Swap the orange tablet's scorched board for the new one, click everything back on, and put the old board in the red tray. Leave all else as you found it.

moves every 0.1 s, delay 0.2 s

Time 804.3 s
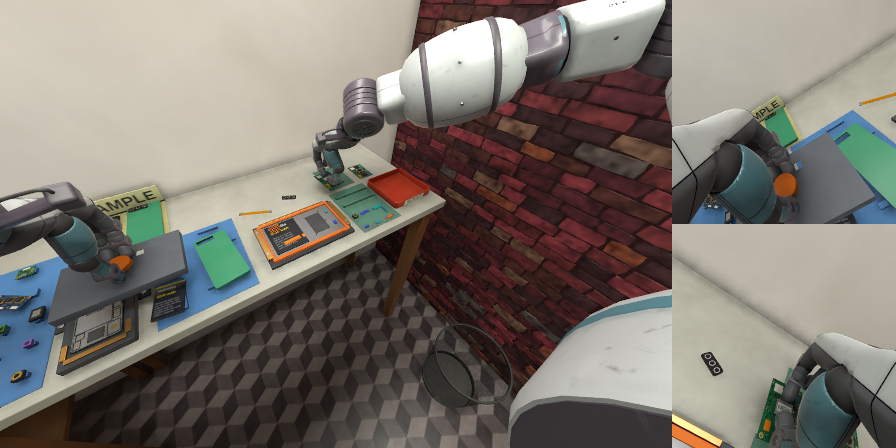C545 R496600393500600500450500587005t525539634i527574636m508555580e615507341 L413582308501600502552501415028t521465654i534417655m509417654e348543198

R491503449500504500500
R493506455499503499500
R494508462499502499500
R495508473
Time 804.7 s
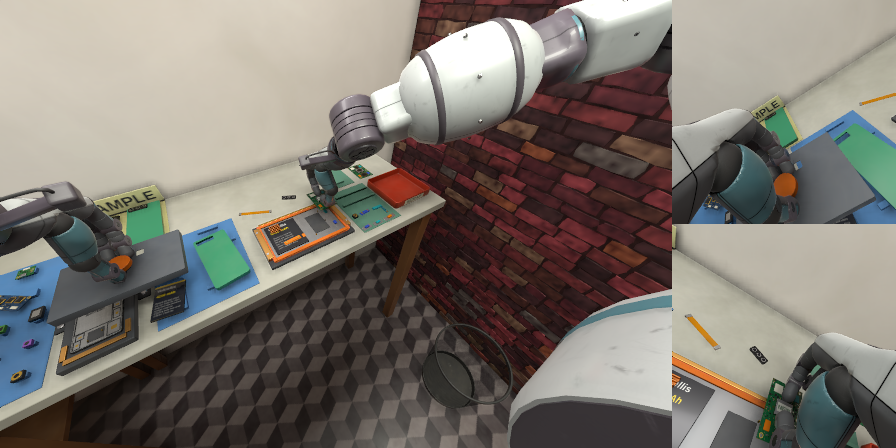C545 R492601368499600501457499590005t525539634i527574636m508556579e612504342 L413582308501600502552501415028t521465654i534417655m509417654e348543198

R497507483
R499505491
hold
hold
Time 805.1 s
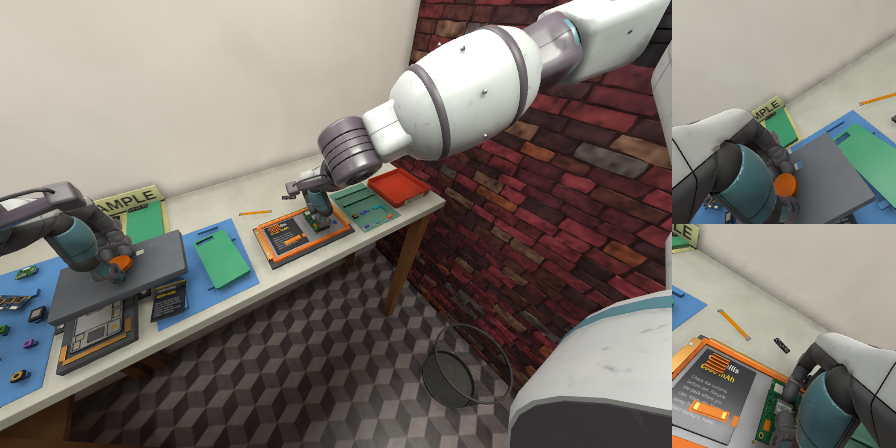C545 R491604357500600500458500591005t525539634i527574636m508556579e609504343 L413582308501600502552501415028t521465654i534417655m509417654e348543198

hold
R500500501
R500501501
R500503501
R500504500500499500500 Lt499490498m499504499
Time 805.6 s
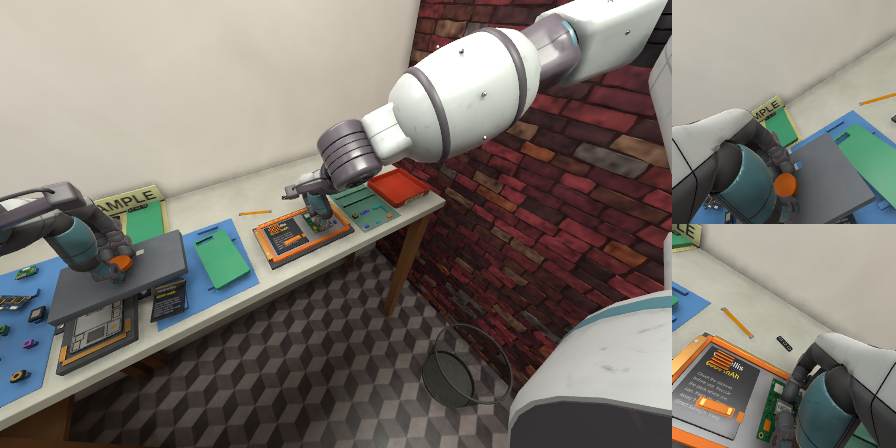C545 R491604357500600500458500591005t525539634i527574636m508556579e609504343 L413582308501600502552501415028t521465654i534417655m509417654e348543198

R500504500
R500504500
R500503500
R500502500
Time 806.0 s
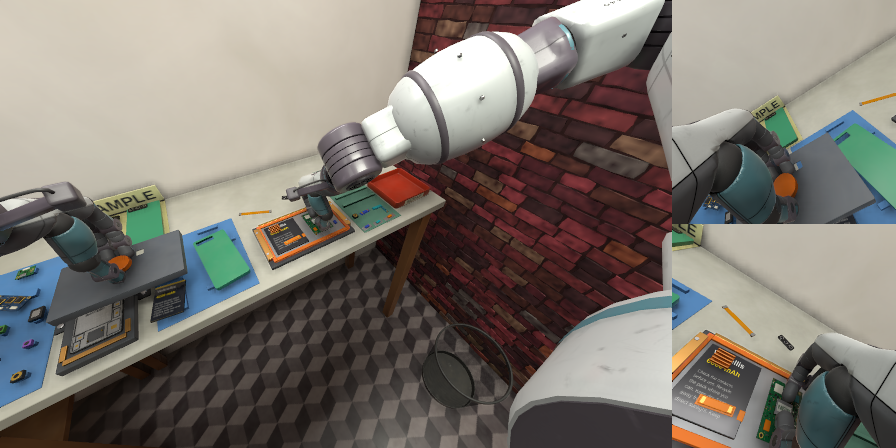C545 R491606357500600500457500590005t525539634i527574636m508556579e609505344 L413582308501600502552501415028t520465654i534417655m508417655e348543198

hold
hold
Rt500506498i501494497 Lt502491498
Rt500499500i500499500
Ri500501500
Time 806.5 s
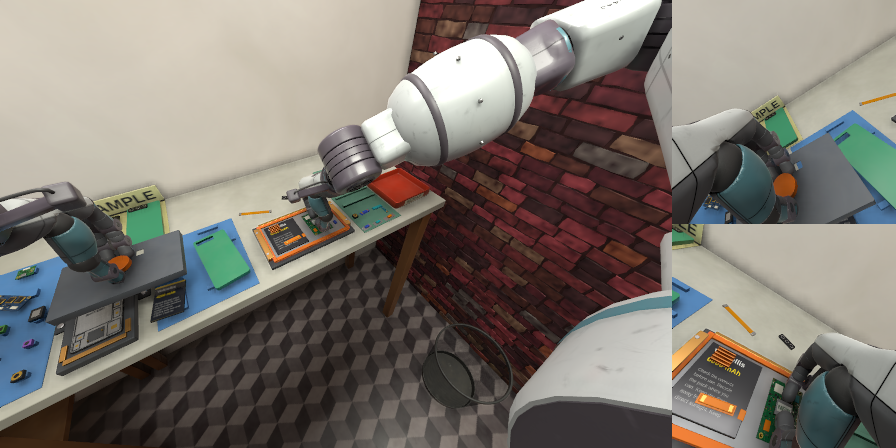C545 R491606357500600500457500590005t525539634i527574636m508556579e608505344 L413582308501600502552501415028t520465654i534417655m508416655e348543198

Rt500499500
Rt500498500i500502500
Ri500502500
Ri499503500
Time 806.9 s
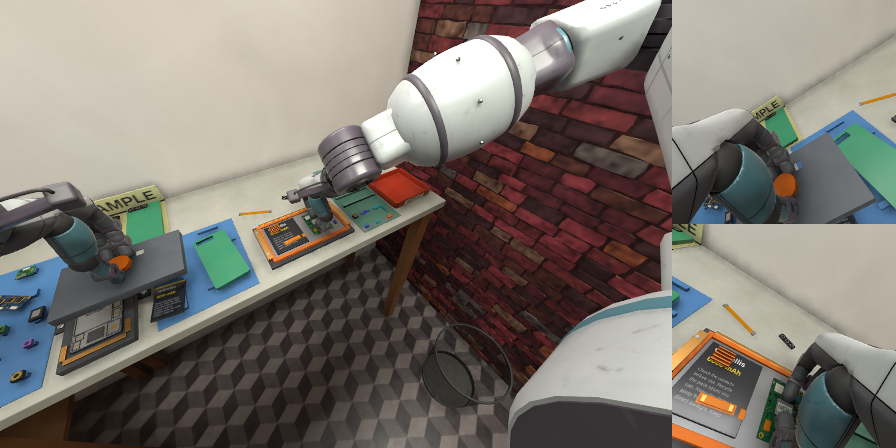C545 R491606357500600500457500590008t525537634i527575636m508556579e608505344 L413582308501600502552501415028t521465654i534417655m508417655e348543198

hold
R501498500i500501500
R502495501
R505492501t500501500i500501500m500499505
R511489502m500498509
R520488505t500502500m500498509
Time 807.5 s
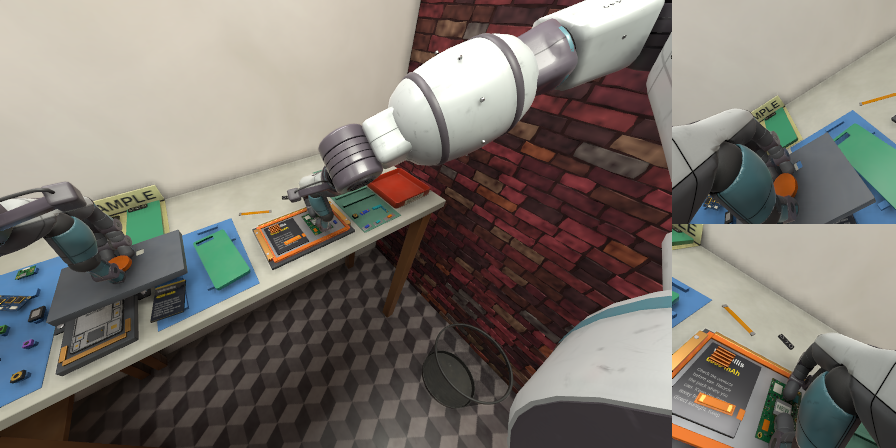C545 R491605358500600500457500590009t524537634i527577636m508556579e610505343 L413582308501600502552501415028t521465654i534417655m508417655e348543198

R529489506m500500508
R535493508500501500500m500501505e546521478
R539500509m500501504
R536507508
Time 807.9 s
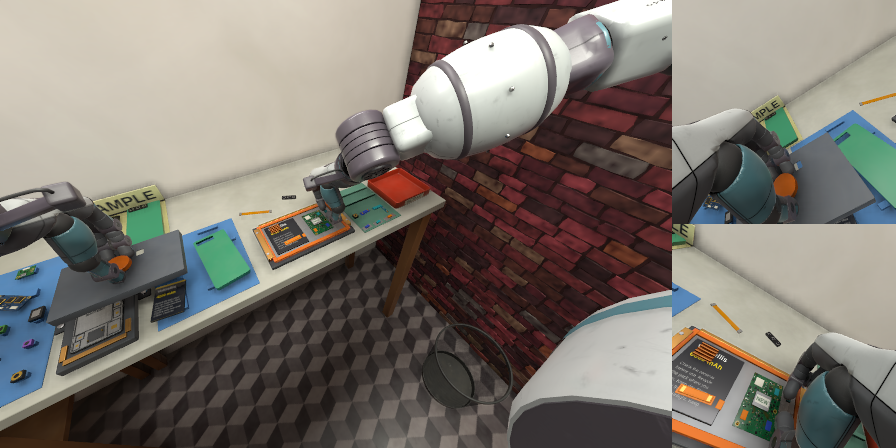C545 R501600360500600500457500590007t525538634i526578636m508554590e626509335 L413582308501600503552501415028t521465654i534417655m508417655e348543198

R529509506500501500500
R519509504
R511508502
R505506501500500499500
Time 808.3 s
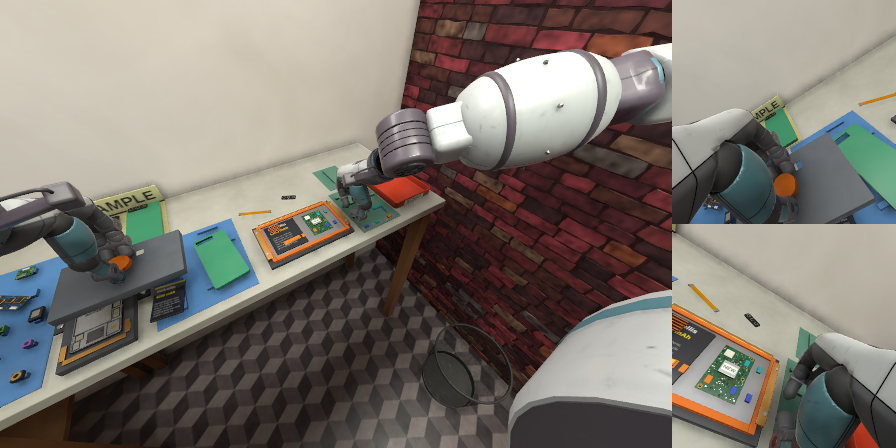C545 R515603363499600500458500591007t525539634i526578636m508554593e640521326 L413582308501600503552501415028t521465654i534417655m508417655e348543198

hold
hold
hold
R499501502
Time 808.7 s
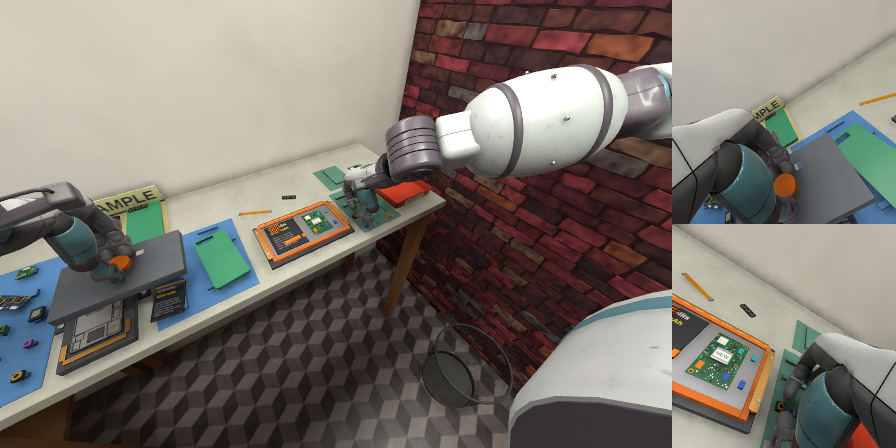C545 R517605363500600500458500591007t525539634i526578636m508554593e641522326 L413582308501600502552501415028t521465654i534417655m508417655e348543198

R499502504
R498505505
R498507505
R499507504
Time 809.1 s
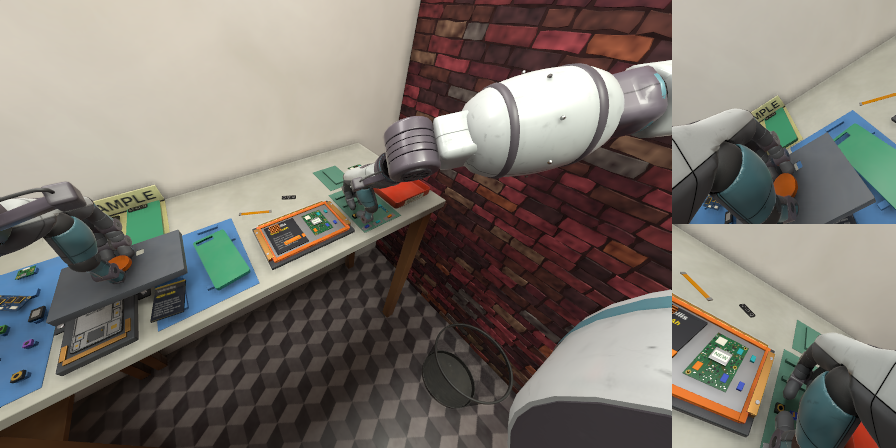C545 R517606365500600500458500591007t525539634i526578636m508554593e640521327 L413582308501600502552501415028t521465654i534417655m508417655e348543198

R499506502
R500505501
R500503500
R500502500
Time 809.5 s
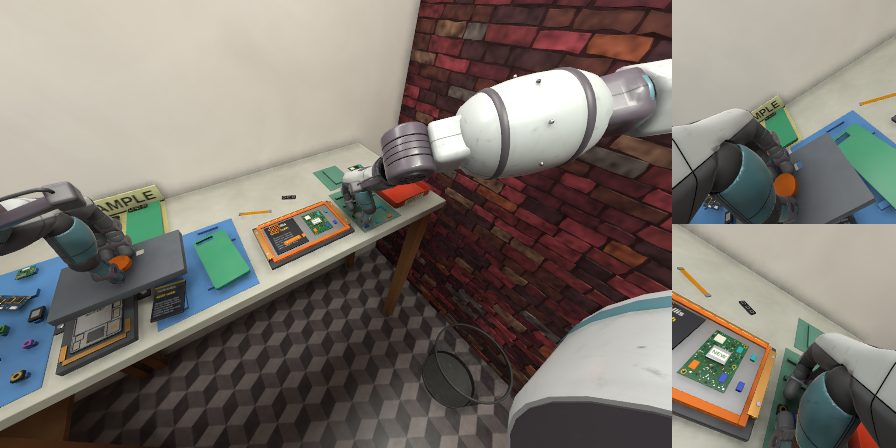C545 R516609366500600500458500591007t525539634i526578636m508554593e638521328 L413582308501600502552501415028t521465654i534417655m508417655e348543198

hold
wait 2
Rt499503499i500496499
Rt499505500i500494500
hold
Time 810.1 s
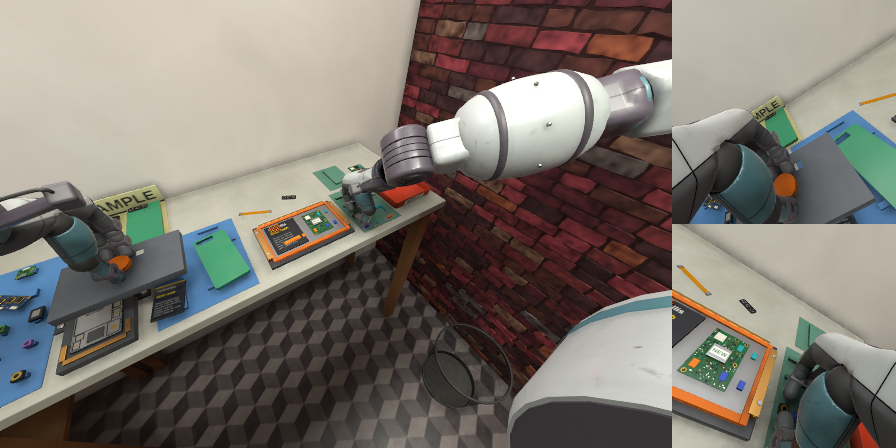C545 R516609366500600500458500591007t525539634i526578636m508554593e638521328 L413582308501600502552501415028t521465654i534417655m508417655e348543198

Rt500503500i500495500
Rt501503500i501494500
Rt501503500i501494500
Rt500501499i500498499
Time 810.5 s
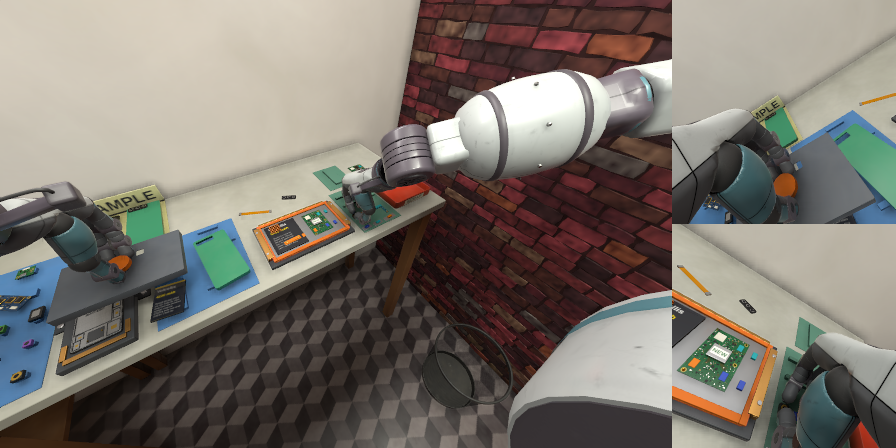C545 R516609366500600500458500591000t524543634i527572636m508554593e638521328 L413582308501600502552501415028t521465654i534417655m508417655e348543198

Rt501504497i501497497m500500497
Rt501507495i501494495m500499496
hold
Rt501508496i501492496m500500496
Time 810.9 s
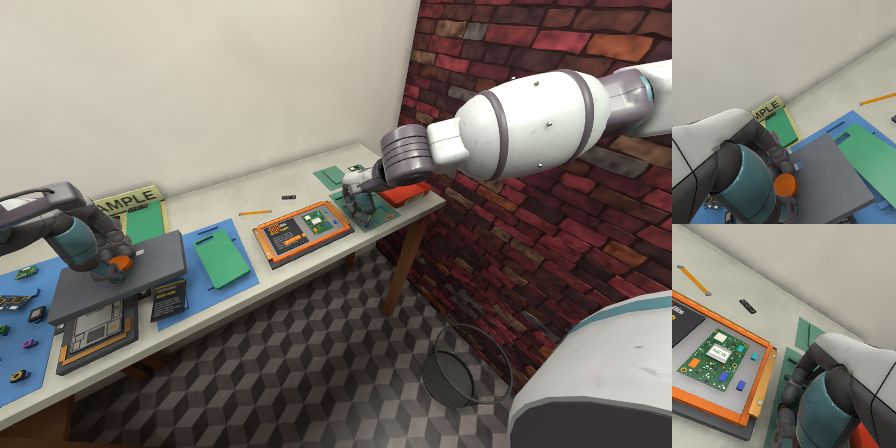C545 R516609366500600500458500591000t524543634i527571636m509554591e638521328 L413582308501600502552501415028t521465654i534417655m508417655e348543198

R500499500m500500496 Lt502490498
R500497500m500500496
R499494500m500500496
R495489499
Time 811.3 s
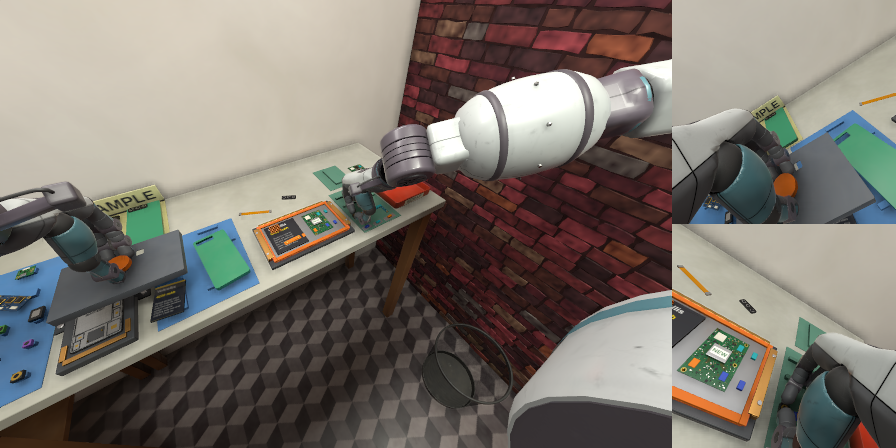C545 R516609366500600500458500591000t524543633i527570636m509554586e638521328 L413582308501600502552501415028t521465654i534417655m508417655e348543198

R490484498m500500496
R481482498
R470484496m500501497
R461490495e457471524
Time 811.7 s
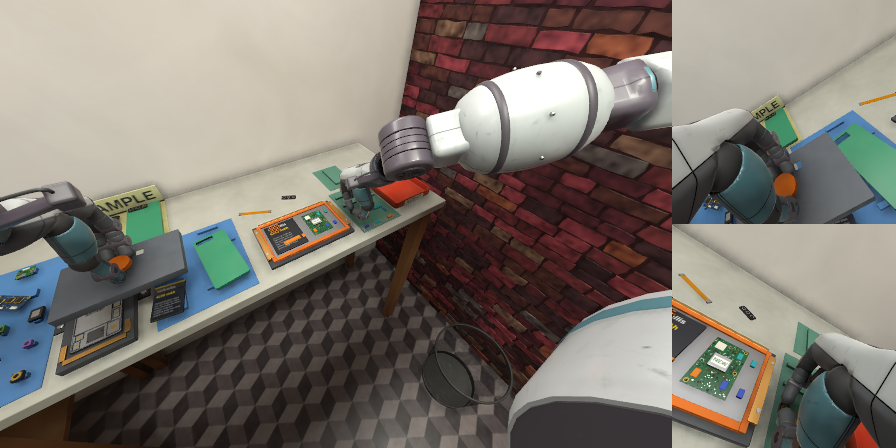C545 R514605365500600500458500591000t524543633i527570636m509554582e637518328 L413582308501600502552501415028t521465654i534417655m508417655e348543198

R454497494
R454503494
R461506494
R472507496
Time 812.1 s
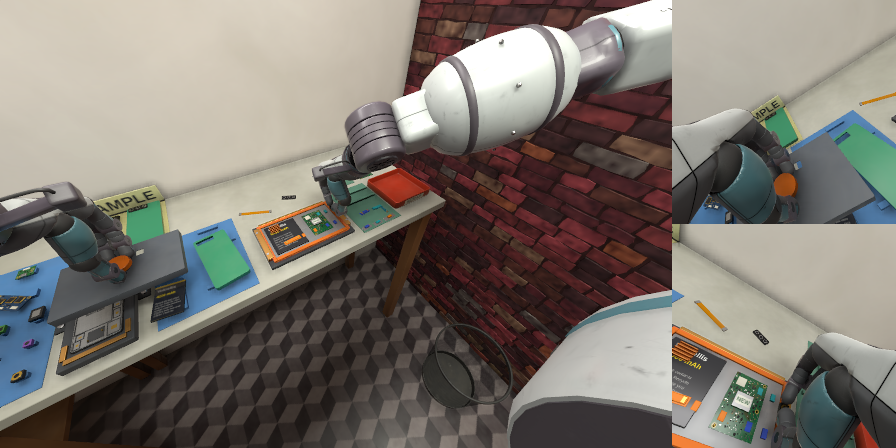C545 R496600363500600500459500591000t524543633i527570636m509555579e613504341 L413582308501600502552501415028t521465654i534417655m508417655e348543198

R483506498
R493505498
R498502499
hold
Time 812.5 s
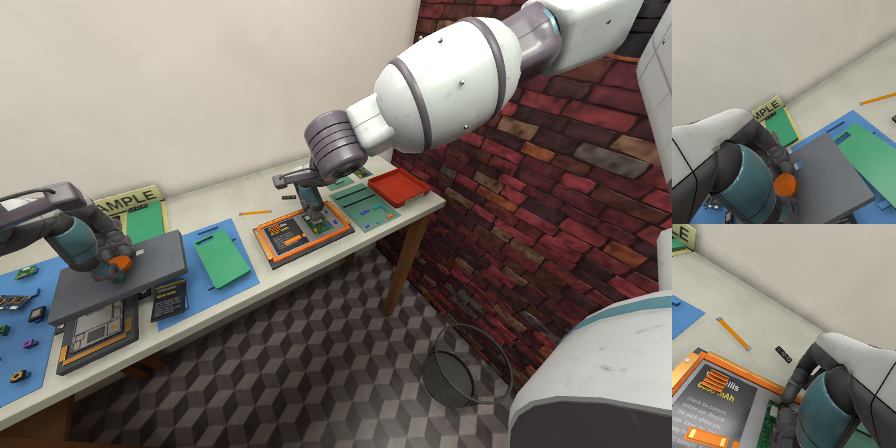C545 R485603361501600500458500591000t524543633i527570636m509555579e602501345 L413582308501600502552501415028t521465654i534417655m508417655e348543198

hold
hold
R501501500500499500500
R501503500
R500504500500499500500
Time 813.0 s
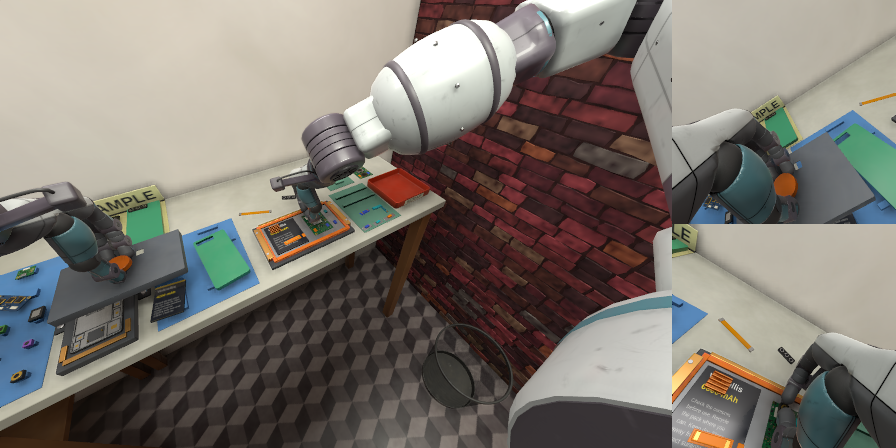C545 R485603361500600500458500591000t524543633i527570636m509555579e602502345 L413582308501600502552501415028t521465654i534417655m508417655e348543198

R500505500500499500500
R500505500
R500503500
R500502500
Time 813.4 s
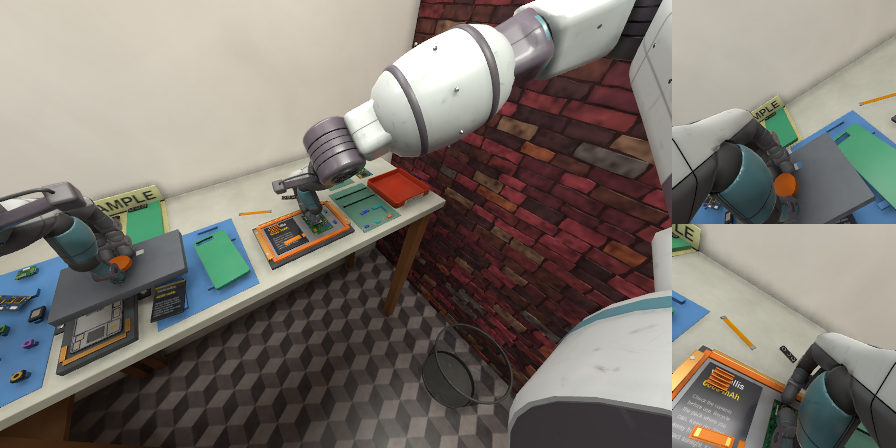C545 R485605361500600500457500590000t524543633i527570636m509555579e602502346 L413582308501600502552501415028t521465654i534417655m508417655e348543198

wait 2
R500500500t501504498i501496498
R500499500t500500501i500499500
R500496501t500499500i500501500
R499492502
R497492505500501500500t500498500i500502500
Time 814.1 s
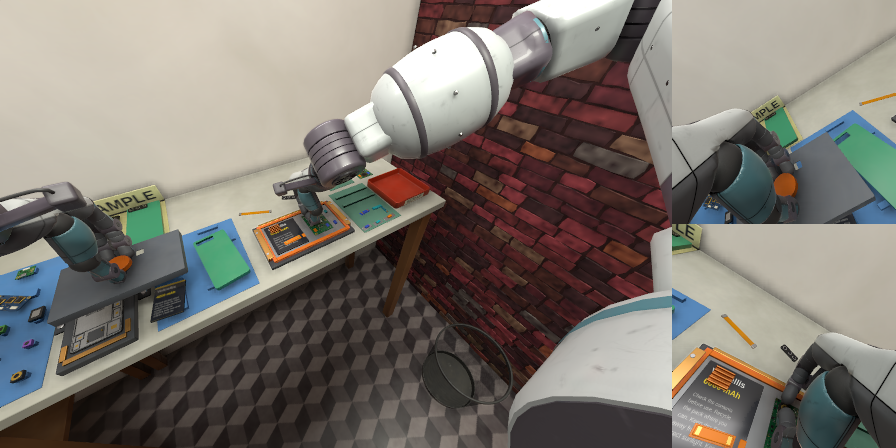C545 R485606361500600500457500590000t524543634i527570636m509555579e602502346 L413582308501600502552501415028t521465654i534417655m508417655e348543198

R495496507t500497500i499505500m500499504
R495501506500501500500t500496500i499507500m500500507
R497504504i499505499m500500507
R499507502t500499500m500500508
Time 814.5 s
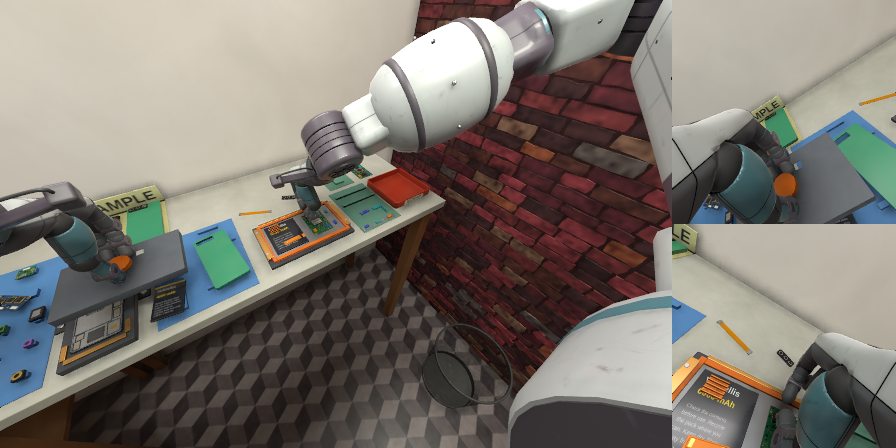C545 R483603364500600500458500591004t524540634i527574636m509554582e600501346 L413582308501600502552501415028t521465654i534417655m508417655e348543198

R500510500m500500507
R500513500
R501516500
R501517501
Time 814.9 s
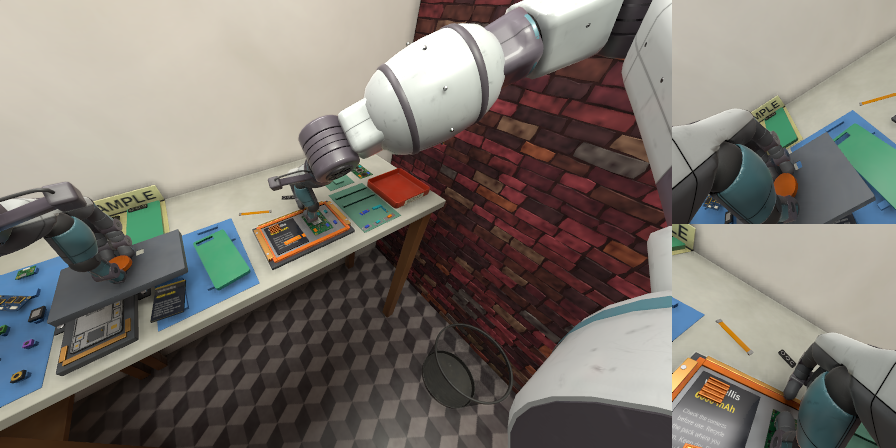C544 R483606364500600500458500591007t523539632i526578635m509554591e599502347 L413582308501600503552502415028t521465654i534417655m508417655e348543199

R501517502t502499503
R501511503t502498505
R501504503t503498506
R502495499t503498507
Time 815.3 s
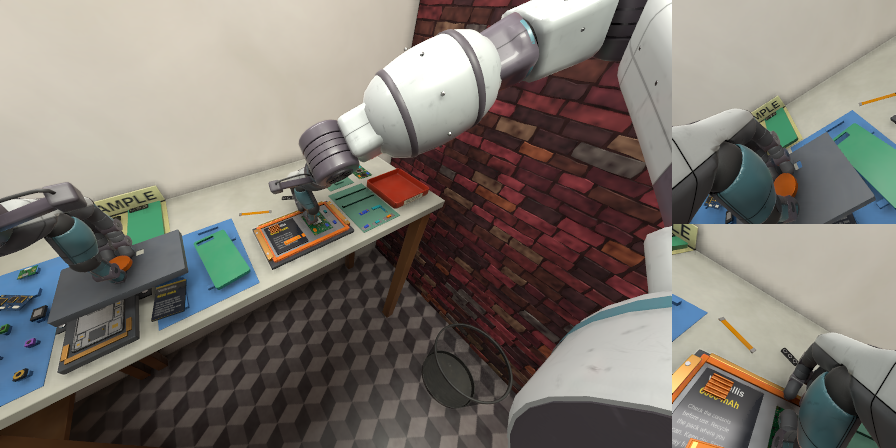C544 R482607364500600500458500591006t522540629i526578635m509554592e599503348 L413582308501600503552502415028t521465654i534417655m508417655e348543199

R505488494t503498506e509497495
R506487491e511499495
R506490490t499500499
R504496494t498501497
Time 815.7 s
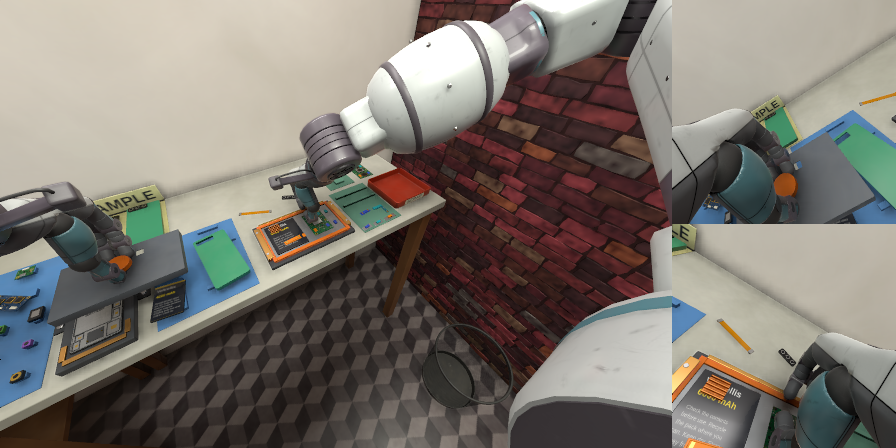C545 R484603362500600499458500591008t526538636i526578635m509554592e603501345 L413582307501600502552501415028t521465654i534417655m508417655e348543198

hold
hold
hold
R500502501
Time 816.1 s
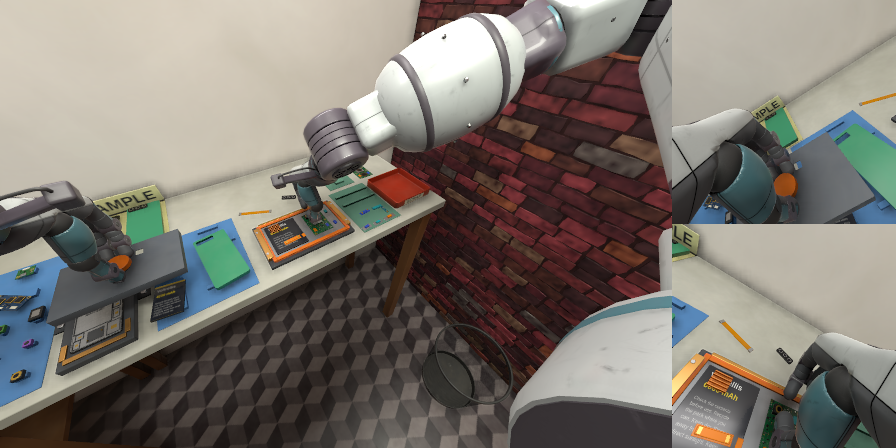C545 R486601360500600500458500591007t524539634i526578635m509554592e604501345 L413582307501600502552501415028t521465654i534417655m508417655e348543198

R499505502
R498509503
R498510503
R500508501
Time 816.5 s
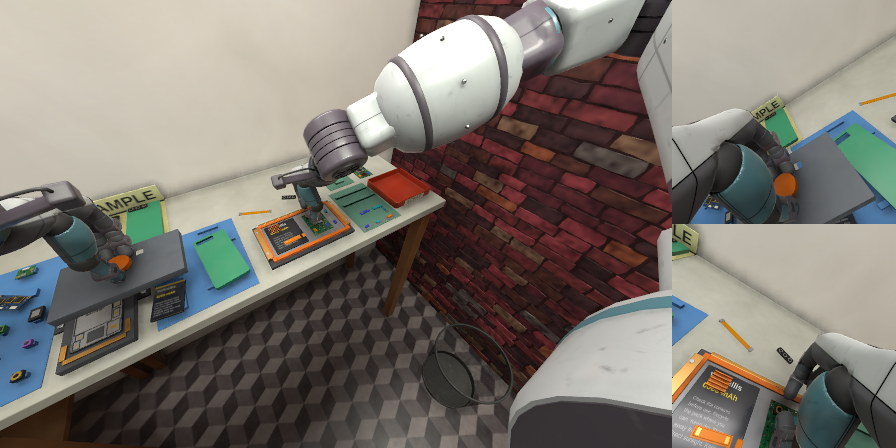C545 R485602361500600500458500591007t524539634i526578635m509554592e602502345 L413582308501600502552501415028t521465654i534417655m508417655e348543198

R500504500
hold
hold
Lt500491498m501505499
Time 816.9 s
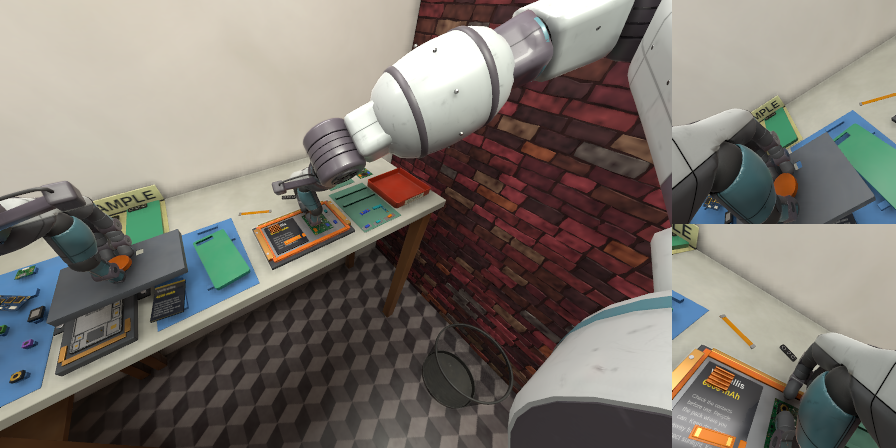C545 R485605361500600500458500591007t524539634i526578635m509554592e602503346 L413582308501600502552501415028t521465654i534417655m508417655e348543198

hold
Rt500501500i500499500
Rt500504500i501495500
hold
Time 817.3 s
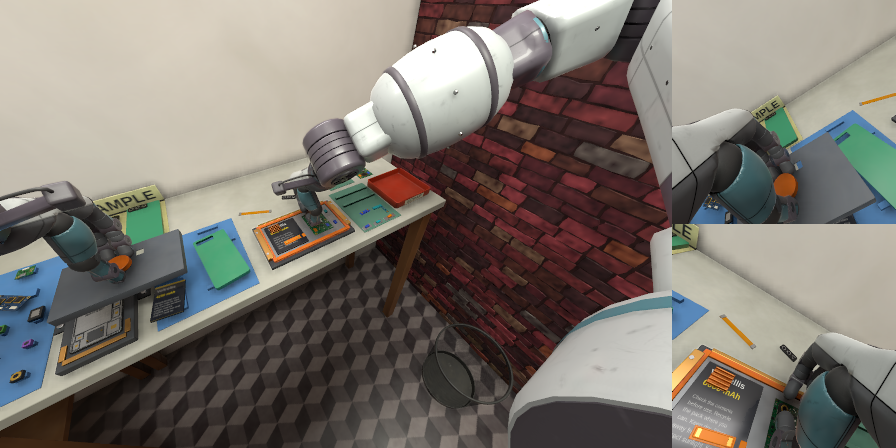C545 R485605361500600500458500591007t524539634i526578635m509554592e602503346 L413582308501600502552501415028t521465654i534417655m509417655e348543198

Rt500504499i501495500
Rt500503499i500495500
Rt500503500i500495500
Rt500498500i500498500
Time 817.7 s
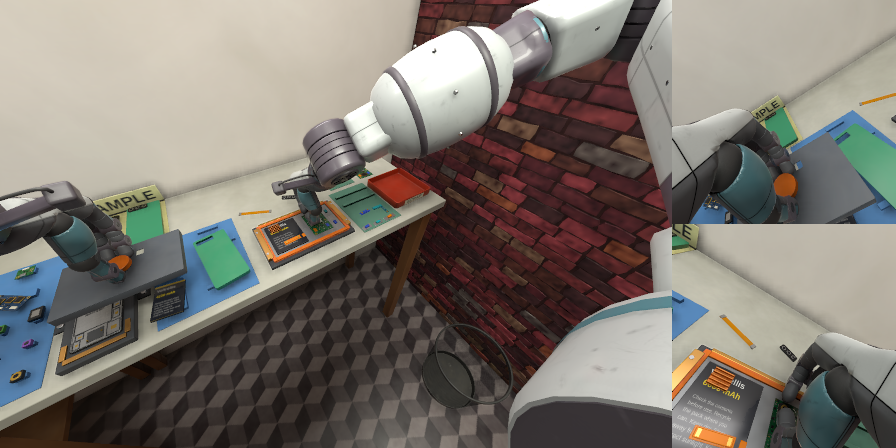C545 R485605361500600500458500591000t524543633i527572635m509554592e602503346 L413582308501600502552501415028t521465654i534417655m509417655e348543198

Rt500501498i500498498
Rt501505497i501495497m500500496
Rt501508497i501493496
Rm500500496
Rt501509497i502492496m500500496
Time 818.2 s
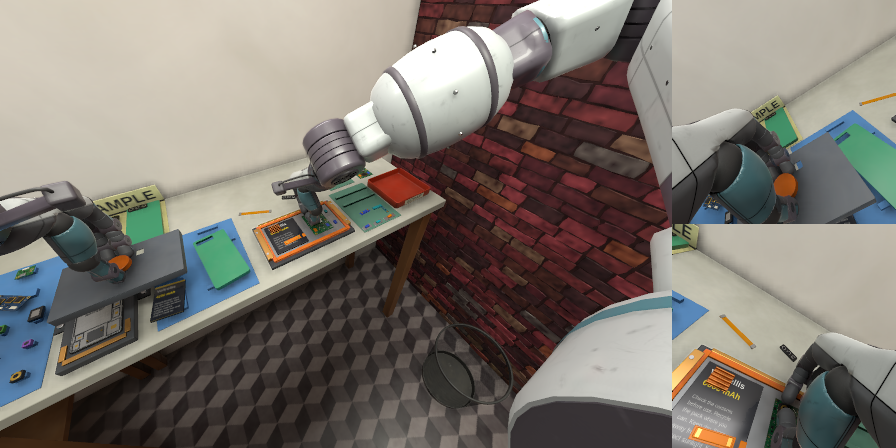C545 R485605361500600500458500591000t524543633i527571635m509555590e602503346 L413582307501600502552501415028t521465654i534417655m509417655e348543198

R500499500m500500496
Rm500500496
R500498501m500500496 Lt502490498m500505498
hold
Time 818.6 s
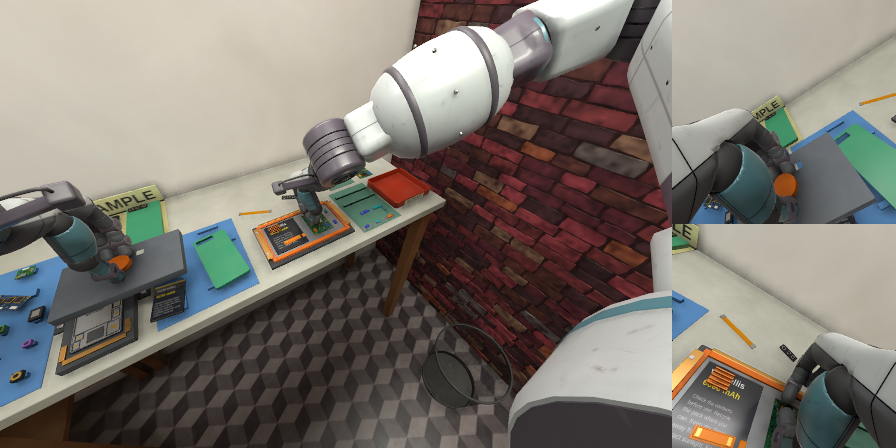C545 R485605361500600500458500591000t525543633i528571636m509555585e602502346 L413582307501600502552501415028t521465654i534417655m509417655e348543198

Ri501491495m500500496
hold
hold
Rt501504498i501495498
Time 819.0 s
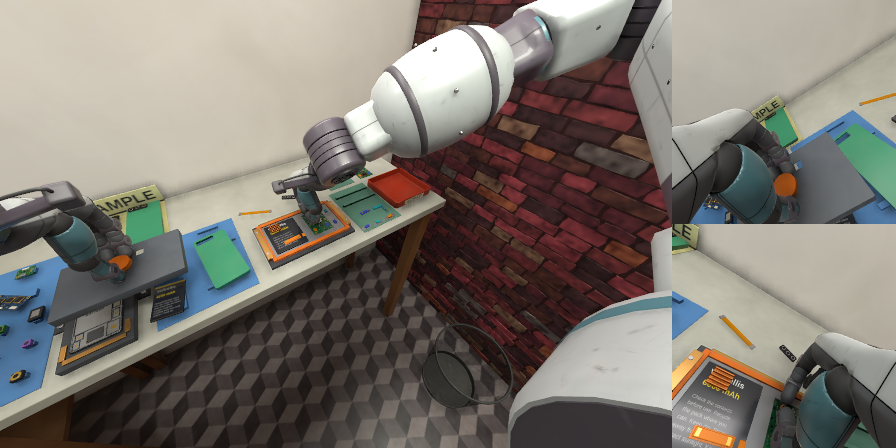C545 R485605361500600500458500591000t525543634i528571636m509555580e602502346 L413582307501600502552501415028t522465654i534417655m509417655e348543198

R500499499t501500500i501500500m500500502
R499497498t500499500i500501500
R496495497
R491494493t499498500i499503500m500500502
R484493488t500495500i499506500m500499506
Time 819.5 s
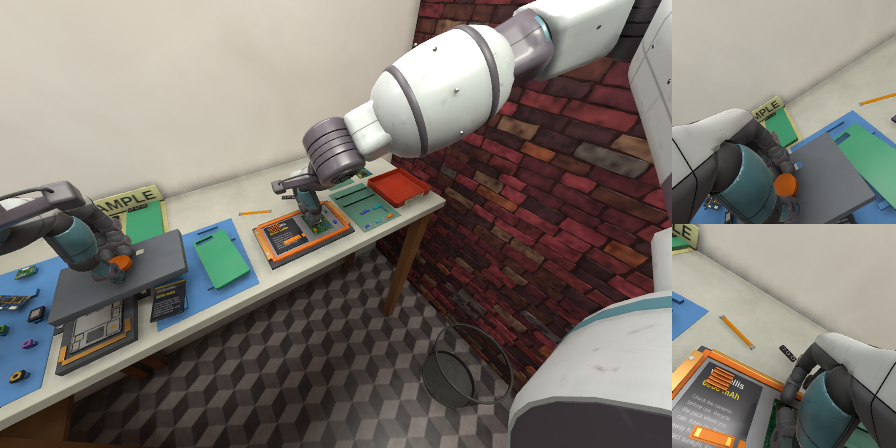C545 R484604361500600500458500591000t525543634i528571636m509555581e601502346 L413582307501600502552501415028t522465654i534417655m509417655e348543198

R477494483t500492500i499509500m500500507
R472495479i499507499m500500507
R472497479m500500505
R475499481t500499500m500500504
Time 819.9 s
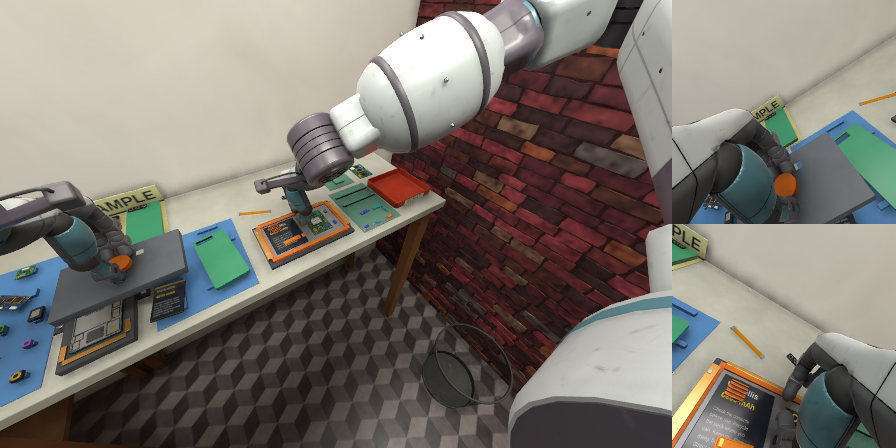C545 R477602355500600500458500591009t524537634i527579636m509554588e590497348 L413582308501600502552501415028t522465654i534417655m509417655e348543198

R482501487
R489501492
R495500496
hold
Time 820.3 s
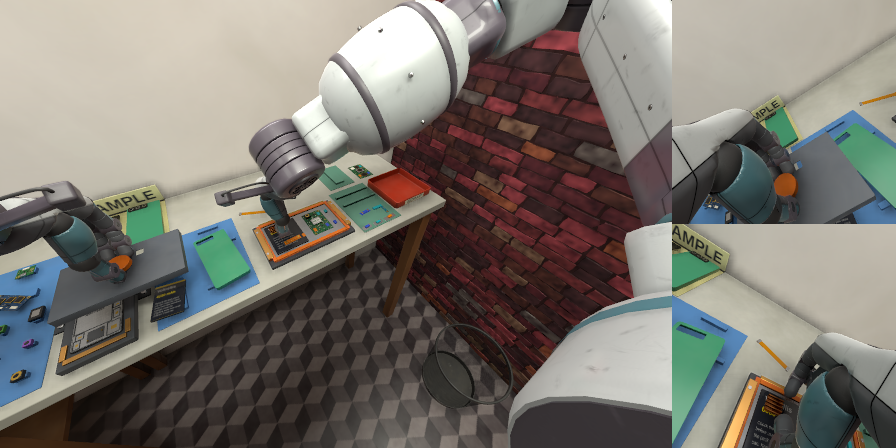C545 R468601348500600500458500591012t524535634i526581635m509554592e579495350 L413582308501600502552501415028t522465654i534417655m509417655e348543198

hold
hold
R500501502e504509503
R499503504e505514505
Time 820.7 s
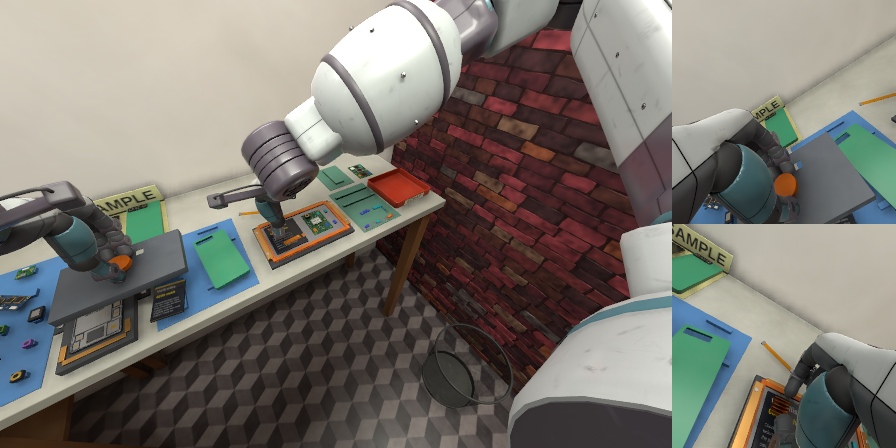C545 R467601348500600500458500591012t524535634i526581635m509554592e578494350 L413582308501600502552501415028t522465654i534417655m509417655e348543198

R499506506500501500500e503516506
R499507506e501515505
R499508504e501511504
R500507503
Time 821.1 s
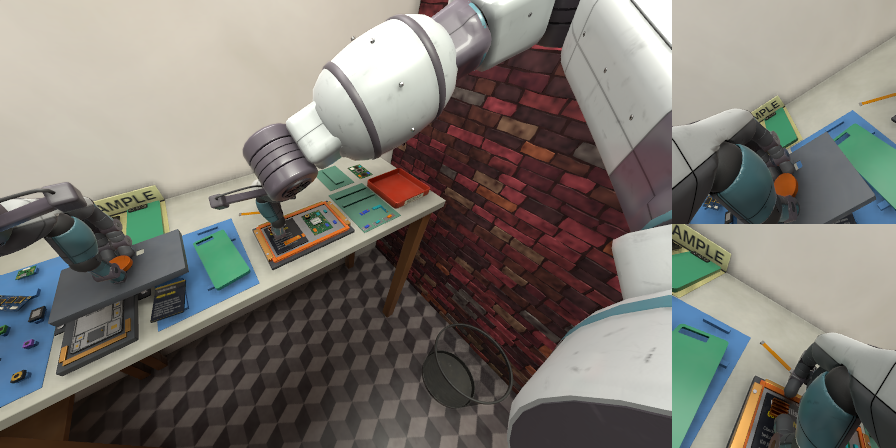C545 R466603350500600500459500591012t524535634i526581635m509554592e580501352 L413582308501600502552501415028t522465654i534417655m509417655e348543198

R500505501
R500503500
hold
R500501500
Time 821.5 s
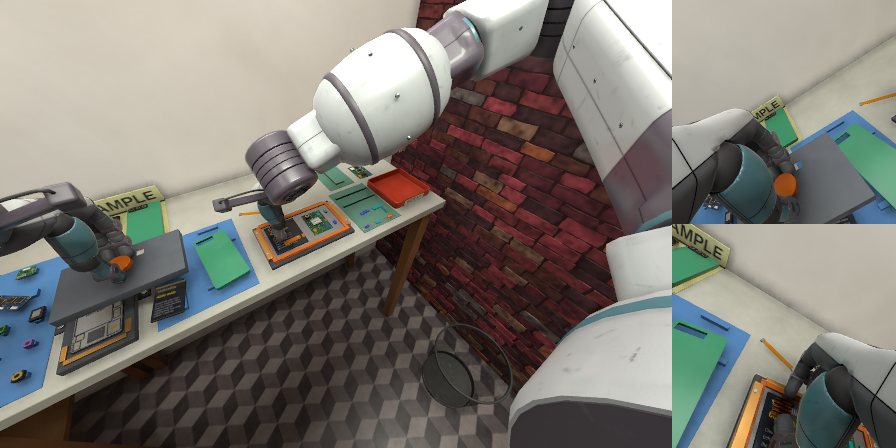C545 R466606351500600500459500591012t524535634i526581635m509554592e579503353 L413582308501600502552501415028t522465654i534417655m509417655e348543198

Lt500490497
hold
Rt500502499i500499500
Rt500505499i500495500
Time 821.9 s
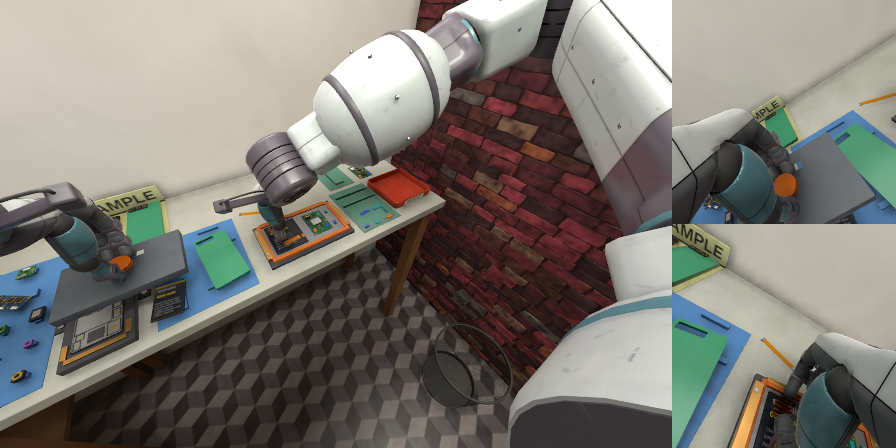C545 R466606351500600500459500591012t524535634i526581635m509554592e579503353 L413583308501600502552501415028t521465653i534417655m509417655e348543198

Rt500505500
Ri501495500
Ri501495500
Rt500498499i500499499
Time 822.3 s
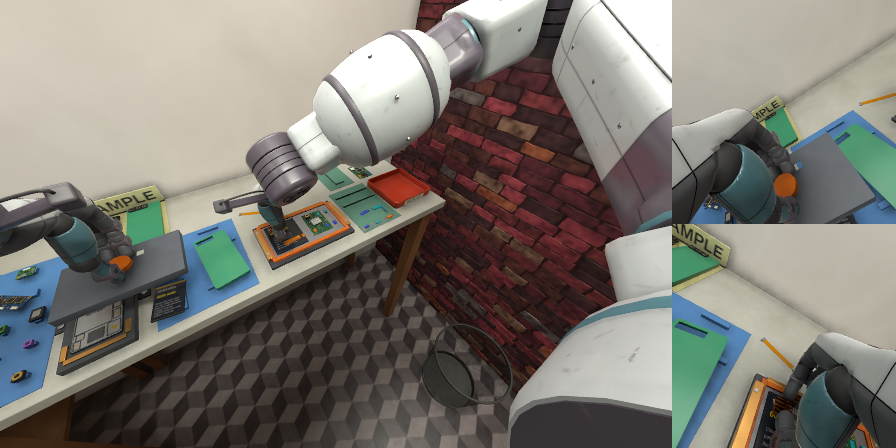C545 R466606351500600500459500591006t524539634i527576636m509554592e579503353 L413582308501600502552501415028t521465653i534417655m509417655e348543198

Rt500502498i500496498m500500497
Rt501506496i501494496m500499496
hold
R500499500t501509497i502492497m500500496
Ri501492497m500500496
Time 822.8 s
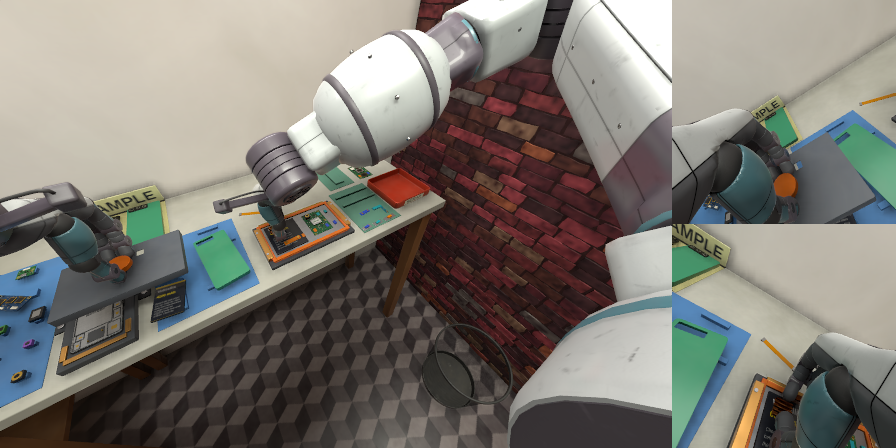C545 R466606351500600500459500591006t525538633i527575635m509554589e579503353 L413583308501600502552501415028t521465653i534417655m509417655e348543198

R501497500m500500496
R504494501m500500496
R512492503
R522491506m500500496
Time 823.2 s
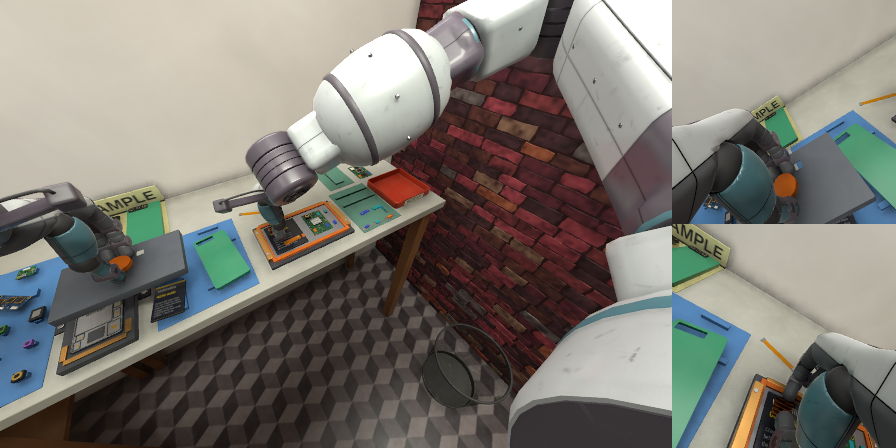C545 R466605351500600500459500591006t525538633i526575635m509554585e581502352 L413583308501600502552501415028t521465653i534417655m509417655e348543198

R533493509
R539496512
R539500511m500502498e549514487
R534502510500499500500
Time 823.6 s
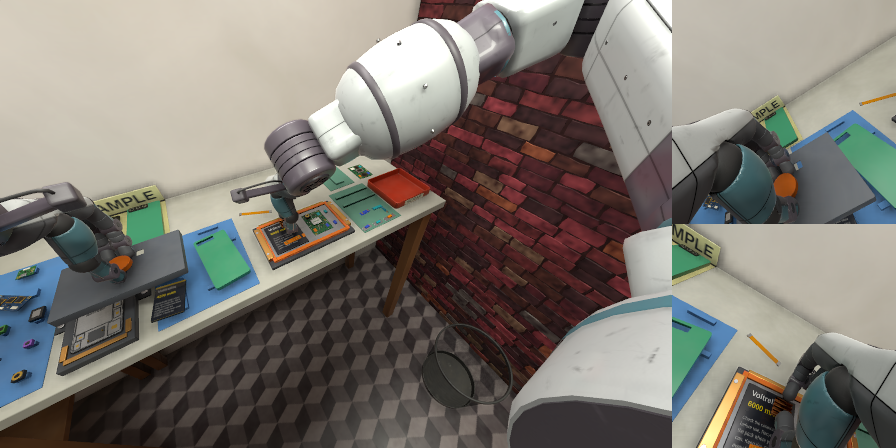C545 R477602354500600500459500591006t525538633i526575635m509554580e597503348 L413583308501600503552501415028t521465653i534417655m509417655e348543198

R524504506
R513503504
R505502502
hold
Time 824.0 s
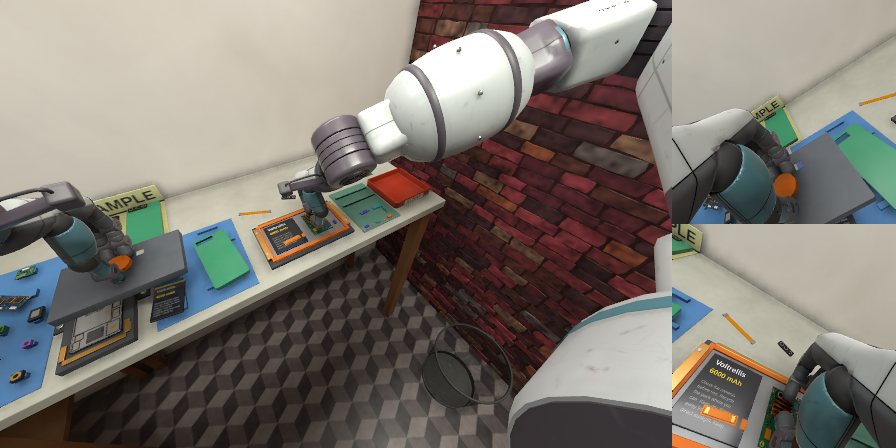C545 R489602357499600500458500591007t525538633i526575635m509556579e609508344 L413582307501600503552501415028t521465653i534417655m509417655e348543198

R500500500
hold
hold
R501501500500499499500
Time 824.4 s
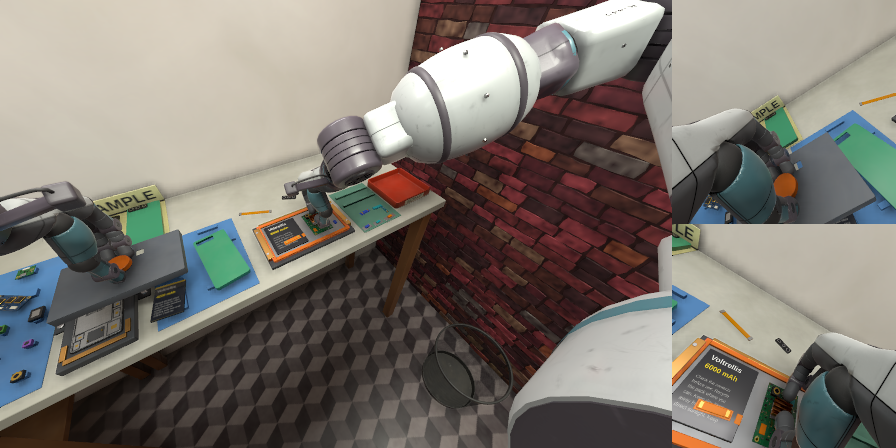C545 R491603357500600500458500591007t525538633i526575635m509556579e611508344 L413582308501600502552501415028t521465653i534417655m509417655e348543198

R501502500500498499500
R501504500500497500500
R501506501500497500500
R501505501
R500503500
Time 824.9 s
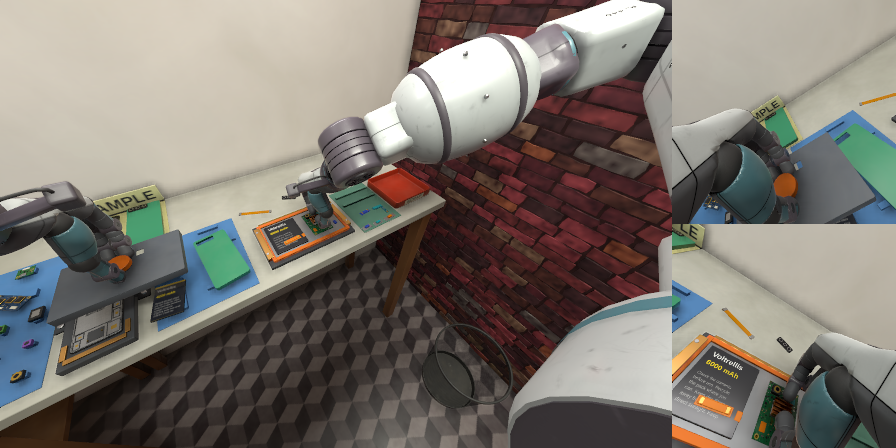C545 R491604357501600500455500589007t525538633i526575635m509556579e612509344 L413582308501600502552501415028t521465653i534417655m509417655e348543198

hold
hold
R501505500t501513494i502488494
R501507500t502516493i503485493
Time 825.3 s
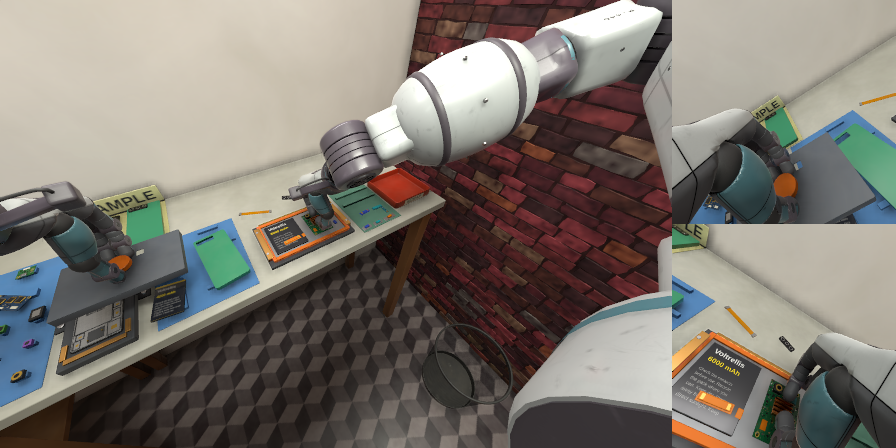C544 R491605358501600500454500589007t524538633i526575635m509556579e612509344 L413582308501600503552501415028t521465653i534417655m509417655e348543198

R501511500
R501516500499500500500
R500518501i503484492
R501520500
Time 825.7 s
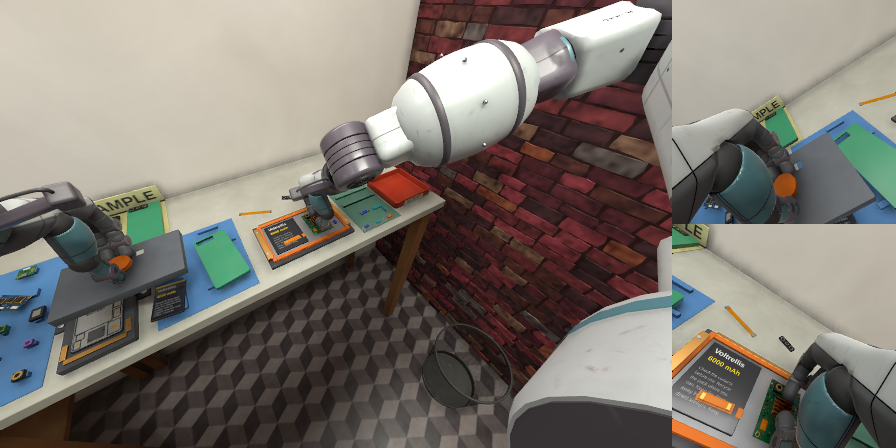C544 R491605358500600500454500589007t524539633i527576635m509556579e611510344 L413582308501600503552502415028t521465653i534417655m509417655e348543199

R501520500
hold
R500514500
R500509500
